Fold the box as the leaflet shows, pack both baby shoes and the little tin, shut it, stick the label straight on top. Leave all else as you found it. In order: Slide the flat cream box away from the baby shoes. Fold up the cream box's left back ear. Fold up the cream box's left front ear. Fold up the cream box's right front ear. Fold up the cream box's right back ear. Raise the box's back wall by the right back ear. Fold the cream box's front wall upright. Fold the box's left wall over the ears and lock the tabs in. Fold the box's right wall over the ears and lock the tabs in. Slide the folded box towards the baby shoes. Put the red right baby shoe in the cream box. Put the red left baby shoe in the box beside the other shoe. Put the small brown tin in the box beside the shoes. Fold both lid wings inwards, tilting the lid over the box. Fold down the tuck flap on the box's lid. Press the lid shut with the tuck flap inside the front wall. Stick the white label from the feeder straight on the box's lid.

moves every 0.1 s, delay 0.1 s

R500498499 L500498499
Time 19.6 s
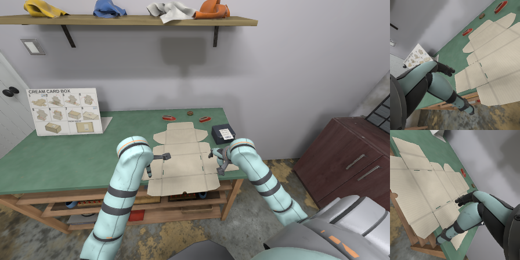C542 R528634339500600500456500590081t513490603i518589604m503590605e584626274 L458620328500600500544500410081t513510603i518411604m503411605e445618250 E474540

B500501495
L499499498 B499502483
L499499498 B498503467
B497505452
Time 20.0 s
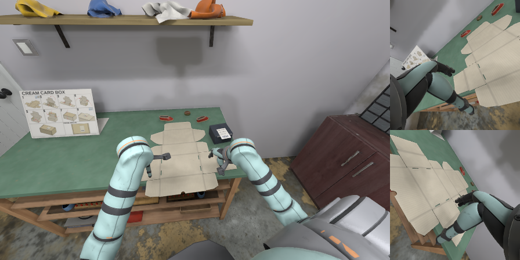C542 R528634339500600500456500590081t513490603i518589604m503590605e584626274 L458620328500600500544500410081t513510603i518411604m503411605e445618249 E474540

B496507441
B495507435
B496507433
B496507437
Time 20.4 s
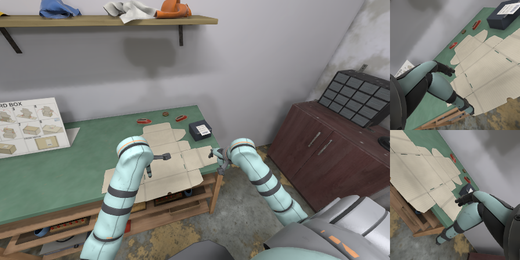C542 R528634339500600500456500590081t513490603i518589604m503590605e583626276 L458620328500600500544500410081t513510603i518411604m503411605e445618249 E474540

B496506444
B497505456
B499503471
B499501487
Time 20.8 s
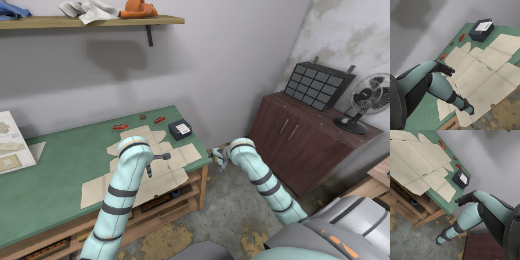C542 R528634339500600500456500590081t513490603i518589604m503590605e584626275 L458620328500600500544500410081t513510603i518411604m503411605e445618250 E474540

R499499499
hold
hold
hold
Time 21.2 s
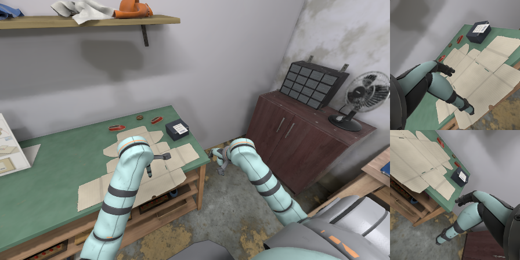C542 R528635339500600500456500590081t513490603i518589604m503590605e584626273 L458620328500600500544500410081t513510603i518411604m503411605e445618250 E474540

R499500498 L499500498e495501501
R499506499e507503504 L499507499e485504504
R500514499e513508508 L499515499e478510507
R500521499e514513508 L499521499e475515508
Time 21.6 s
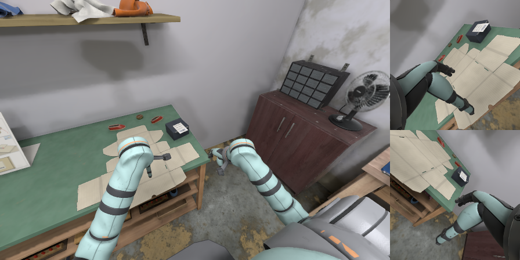C542 R528635338500600500456500590081t513490603i518589604m503590605e586625274 L458621328500600500544500410081t513510603i518411604m503411605e442617250 E474540

R500525499e513515506 L499525500e474516508
R499524499500500500500e511514506 L499524499e477515508
R499520498e509514506 L500520498e481514508
R500517498e508514507 L500517498e484513509
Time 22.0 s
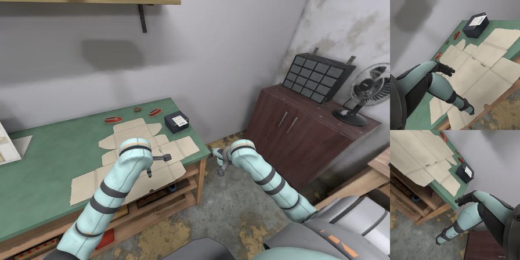C544 R530636335500600499456501590081t513490603i518589604m503590605e593620273 L460622324499600500544500410081t513510603i518411604m503411605e433613250 E474540

R500516498e509513508 L500516498e484512510
R500516499e510511510 L500515499e481509512
R500512499e511509513 L500511499e479505515
Re510502512 Le478494514
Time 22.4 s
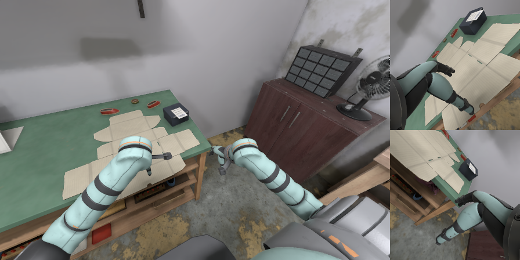C545 R532634331500600499456501590081t513490603i518589604m503590605e599616272 L462620321500600500544500410081t513510603i518411604m503411605e427608251 E474540

R499498499 Le485489508
hold
hold
hold
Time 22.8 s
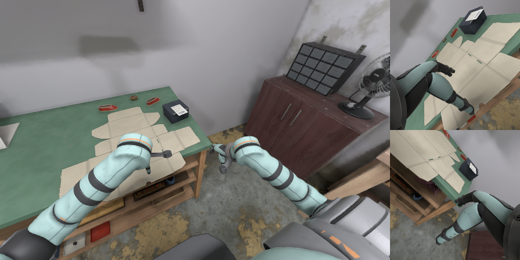C546 R532632330500600500456500590081t513490603i518589604m503590605e602614274 L463617319500600500544500410081t513510603i518411604m503411605e421604253 E474540

E501500
E515502
L499499499 E542506
E572511
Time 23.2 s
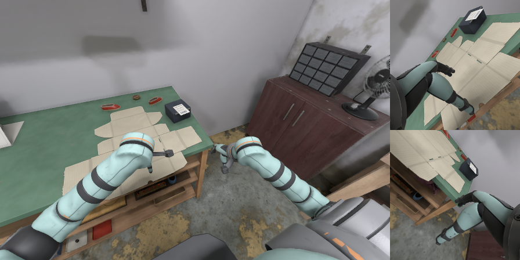C546 R536632329500600499459501591081t513490603i518589604m503590605e604614271 L466618321500600500541500409081t513510603i518411604m503411605e422604256 E476540

E590514
E587514
E562510
hold
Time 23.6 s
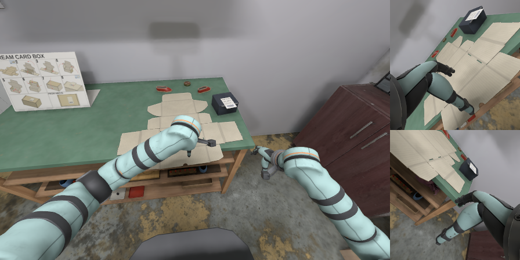C550 R570630312500600499493501600081t513490603i518589604m503590605e613612233 L501616328500600500507500400081t513510603i518411604m503411605e438602283 E496543

hold
hold
hold
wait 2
R497498507 L493500504
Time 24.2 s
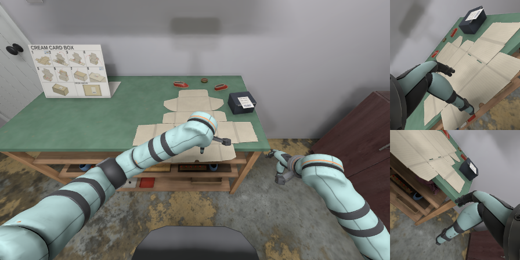C551 R576630306500600499501501600081t513490603i518589604m503590605e614612225 L509616328500600500499500400081t513510603i518411604m503411605e442602288 E501544

R493498517499500500500 L484502510499500500500
R488498530498499500500 L473505519497499500500
R484498541497499500500 L465507526497499500500
R482497547497499500500 L461508529497499500500
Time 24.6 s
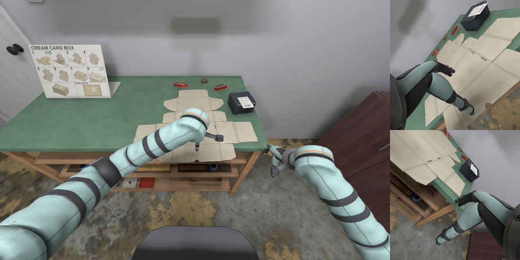C551 R573630314500600498500502600081t513490603i518589604m503590605e611613235 L503617333500600498500498400081t513510603i518411604m503411605e437601289 E501544

R482497548497499500500 L458508530496499500500
R482497548497499500500 L458508530496499499500
R482496549497499500500 L458508530497499499500
R481496549498499500500 L458508530497499500500
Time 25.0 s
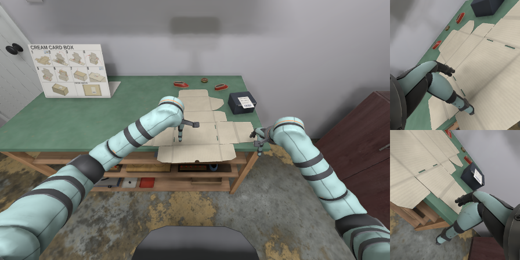C551 R566630335500600492499508600081t513490603i518589604m503590605e604611257 L485622346500600491501491400081t513510603i518411604m503411605e425598288 E501544

R481497549498499500500 L458508530497499500500
R482497550498499500500 L458508530497498500500
R482498549498498500500 L460509530497498500500
R483503545498499500500 L464513527497499500500
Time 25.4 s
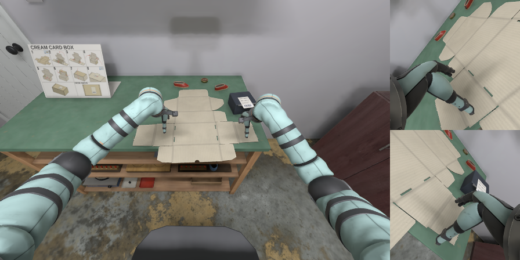C551 R558629358500599486498514599081t513490603i518589604m503590605e592603277 L467626360501599486503486401081t513510603i518411604m503411605e418594288 E501544

R486509538498499500500 L470517522
R492517522 L482522512500500500500
R497523507 L494524503
R501520500 L501519498500500501500
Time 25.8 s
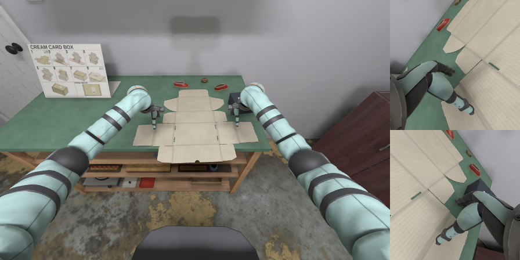C551 R552634373501598482496518598081t513490603i518589604m503590605e580594289 L454634370501598482504482402081t513510603i518411604m503411605e418592289 E501544

R501513498 L502512498
R500509498 L501508498
R500507499 L500506499
L500503499
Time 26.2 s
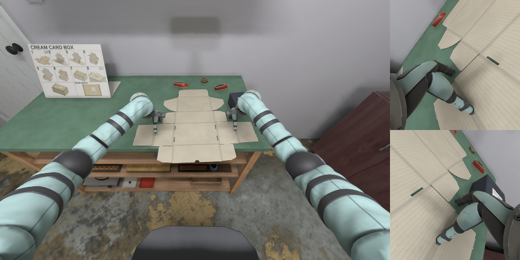C551 R552641374501599483496517598081t513490603i518589604m503590605e578596289 L453641370501598482504482402081t513510603i518411604m503411605e419594288 E501544

hold
hold
R500500495 L501501496
R499500491 L502500492m500499501
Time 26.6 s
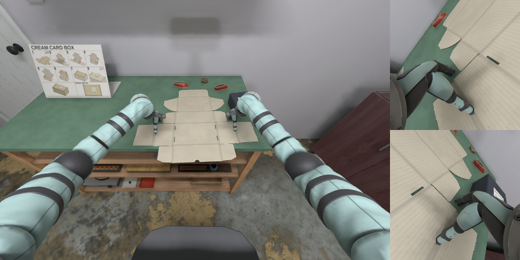C551 R552642375501599484496516599081t513490603i518589604m503590605e578596289 L454642371500599483504483401081t513510603i518411604m504411605e420594289 E501544

R497499488499501500500 L504500488m500500501
R497499485 L505500485
R498499482m500497501 L503500484m500504501
R499499481499501500500 L502500484499501500500m501505501
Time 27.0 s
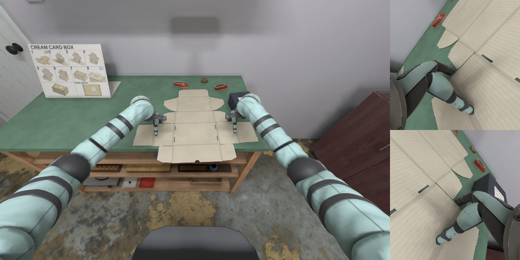C551 R551642370501599484497516599081t513490603i518589604m503592605e580599286 L455641366500599484504484401081t513510603i518411604m503406605e417596286 E501544

R500499480m500497501 L502501483m500506501
R500500478499501500500 L501500483499502500500e490502493
R500500479499502500500m501497501 L500500483m500505501
R501500480 L500500484498501499500m500505501
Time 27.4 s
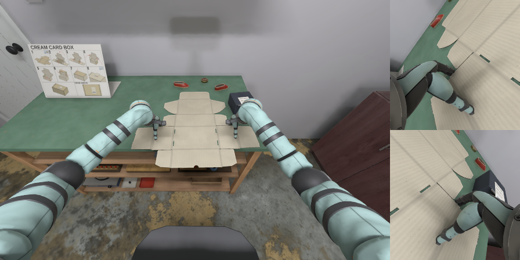C551 R551642362501599484498516599081t513490603i518589604m503591605e584605280 L455641360500599484502484401081t513510603i518410604m503409605e413598282 E501544

R501500482499501500500 L500500486498501499500
R500500485 L501500488499501500500
R500500490 L501500491499501500500m501504501
R500500493m500496500 L500500494
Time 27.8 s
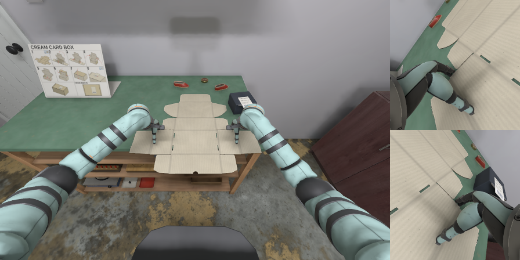C551 R551641354500599484500516599081t513490603i518589604m504590605e587608275 L455641355500599484500484401081t513510603i518411604m503410605e410599280 E501544

hold
R500499498
R501494500m499497501 L500494499
R501488501m499498501 L500488499499501500500
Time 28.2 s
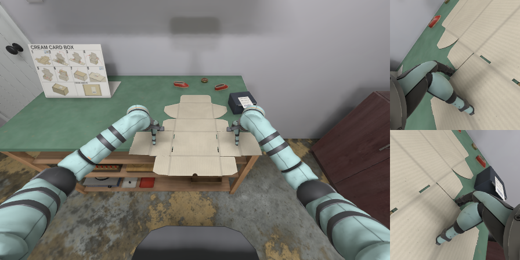C551 R551642353500599483500517599081t513490603i518589604m504589605e587609274 L455641354500599484500484401081t513511603i518411604m504410605e409599279 E501544

R500483501502496501500m500501500 L500484500502505500500m500500501
R500483499505491501500m500503499 L500484500504509499500m499497500
R500486498506488501500 L501486499506512499500m499497499
R499490499506487501500m500502500 L501489499507513499500
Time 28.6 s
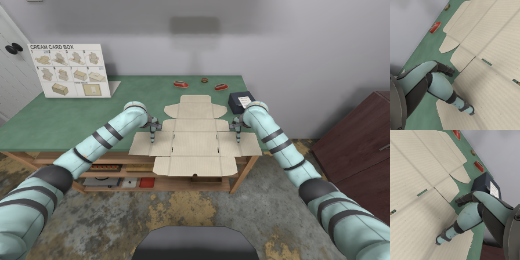C551 R551636353501599486493514599081t513490603i518589604m503588605e589608274 L455636354499599486492486401081t513511603i518411604m504412606e407597279 E501544

R499491499506487501500 L501491499506513498500
R499491499506487502500 L500492499506513498500
R500493499506489501500 L500493498505511499500
R500495499504492501500 L501494498504508500500
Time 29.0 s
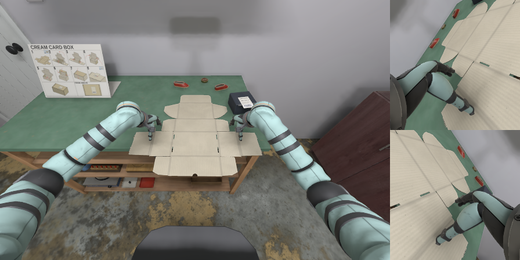C551 R551632354501600496473504596081t513490603i518589604m503590605e594607272 L456632354500600496473496404081t513511603i518411604m503411605e403597276 E501544

R500496499502496501500
L500498499501501499500
hold
L500499499500500500500
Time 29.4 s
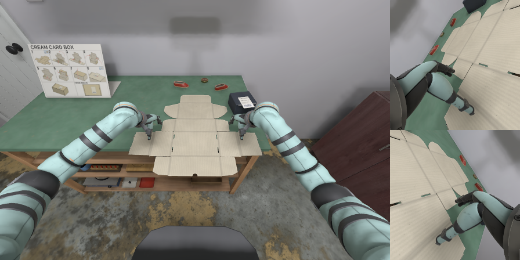C551 R551631354500600500466500594081t513490603i518589604m503590605e595607271 L456631354500600500465500406081t513511603i518411604m503411605e401597275 E501544

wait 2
R501498498 L500498499
L501497498
R500498498
L500498499
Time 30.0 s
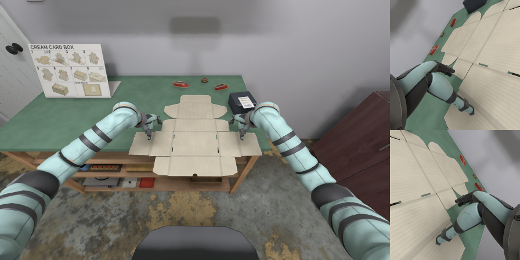C551 R551631354500600500466500594081t513490603i518589604m503590605e595607271 L456631354500600500465500406081t513511603i518411604m503411605e401597275 E501544

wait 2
Lm500501500
Li499500500m500513500
Li497500500m501539488
Li496500500m501546471
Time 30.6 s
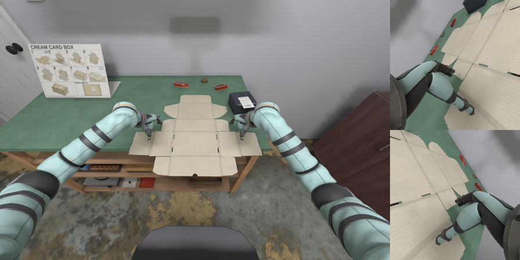C551 R551631353500600500466500594081t513490603i518589604m503590605e595607271 L456631354500600500465500406081t513511603i518411604m503414605e401596275 E501544

Li496500500m502536461
Lm501517469
Lm501505484
hold
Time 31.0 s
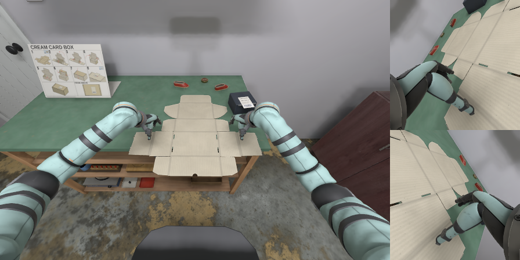C551 R551631353500600500466500594081t513490603i518589604m503590605e595607271 L456631354500600500465500406061t513511603i513411604m505462568e401596275 E501544

Lm500500498
Rm500499500
Ri498500500m500485499
Ri497500500m500462489
Ri496500500m501452469
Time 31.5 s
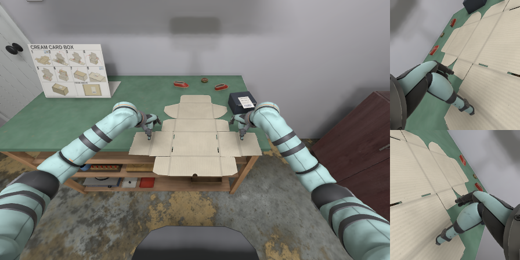C551 R551631353500600500466500594081t513490603i517589604m503586605e595607271 L456631354500600500465500406060t513511603i513412604m505463563e401596275 E501544

Ri497500500m502465462
Rm501483472
hold
Rm500498494
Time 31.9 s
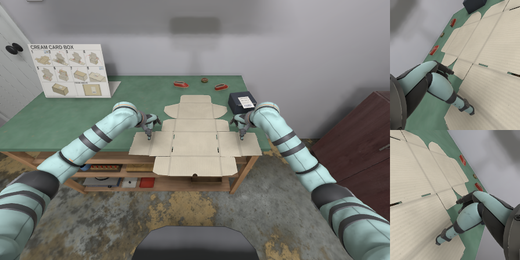C551 R551631353500600500466500594062t513490603i513589604m505538569e595607271 L456631354500600500465500406060t513511603i513412604m505463563e401596275 E501544

Rm500500495
R497499499500497500500t500505501i499495501 L501499501500502500500t500495501i500506501
R490500498500493500500t500509500i499490499 L502501504501506499500t500491500i500511496
R482501497500489500500t500511495i500488494 L502503507501511499500t500488495i500512492
